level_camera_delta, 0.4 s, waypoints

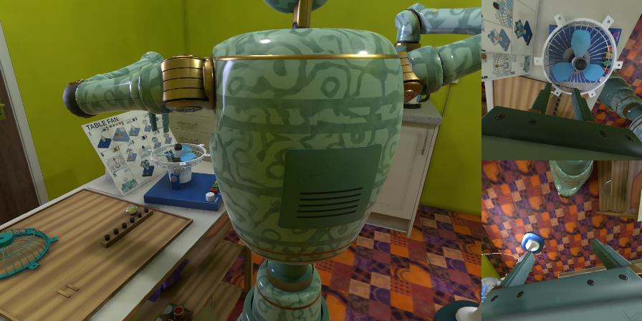R 484 172 943, 0 100 0, -91 -1 41, 110. L -283 306 1029, 1 100 0, 92 -1 -39, 39. Base. Camera 573, 0 38 92, 100 0 0

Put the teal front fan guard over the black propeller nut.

R501500500499499501500 L479508479500485500517 B500499500
